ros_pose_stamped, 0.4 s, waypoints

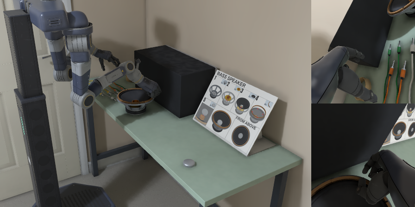R 519 -88 106, 28 26 -93, 68 -73 0, 3, tips 18 34 106, 18 60 108, 6 44 74, -10 40 66, -21 39 59. L 459 334 152, 42 0 -91, -64 71 -30, 94, tips 15 8 124, 24 -101 125, 6 -101 125, -10 -40 66, -22 -39 59. Base. Camera -397 -1645 930, 46 77 -44, 86 -52 0
right_pose: {position: {x: 0.5187, y: -0.0881, z: 0.1060}, orientation: {x: -0.913, y: -0.361, z: -0.180, w: 0.071}}
right_gripper: {position: 0.0030}
right_thumb: {thumb_x: 0.0179, thumb_y: 0.0339, thumb_z: 0.1061}
right_index: {index_x: 0.0180, index_y: 0.0603, index_z: 0.1084}
right_middle: {middle_x: 0.0063, middle_y: 0.0435, middle_z: 0.0740}
right_ring: {ring_x: -0.0099, ring_y: 0.0401, ring_z: 0.0661}
right_little: {little_x: -0.0215, little_y: 0.0393, little_z: 0.0591}
left_pose: {position: {x: 0.4589, y: 0.3343, z: 0.1521}, orientation: {x: -0.375, y: 0.902, z: -0.082, w: 0.197}}
left_gripper: {position: 0.0936}
left_thumb: {thumb_x: 0.0151, thumb_y: 0.0078, thumb_z: 0.1243}
left_index: {index_x: 0.0242, index_y: -0.1012, index_z: 0.1255}
left_middle: {middle_x: 0.0061, middle_y: -0.1006, middle_z: 0.1254}
left_ring: {ring_x: -0.0100, ring_y: -0.0403, ring_z: 0.0660}
left_little: {little_x: -0.0215, little_y: -0.0390, little_z: 0.0593}
base: {forward: 0.0000, left: 0.0000, turn_left: 0.000}

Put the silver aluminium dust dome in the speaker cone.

right_pose: {position: {x: 0.5184, y: -0.0881, z: 0.1260}, orientation: {x: -0.913, y: -0.361, z: -0.179, w: 0.071}}
right_gripper: {position: 0.0025}
right_thumb: {thumb_x: 0.0179, thumb_y: 0.0340, thumb_z: 0.1061}
right_index: {index_x: 0.0178, index_y: 0.0601, index_z: 0.1082}
right_middle: {middle_x: 0.0063, middle_y: 0.0438, middle_z: 0.0742}
right_ring: {ring_x: -0.0099, ring_y: 0.0402, ring_z: 0.0662}
right_little: {little_x: -0.0214, little_y: 0.0391, little_z: 0.0594}
left_pose: {position: {x: 0.4588, y: 0.3342, z: 0.1522}, orientation: {x: -0.375, y: 0.902, z: -0.082, w: 0.197}}
left_gripper: {position: 0.0934}
left_thumb: {thumb_x: 0.0152, thumb_y: 0.0078, thumb_z: 0.1243}
left_middle: {middle_x: 0.0060, middle_y: -0.1011, middle_z: 0.1254}
left_ring: {ring_x: -0.0101, ring_y: -0.0404, ring_z: 0.0654}
left_little: {little_x: -0.0208, little_y: -0.0393, little_z: 0.0586}
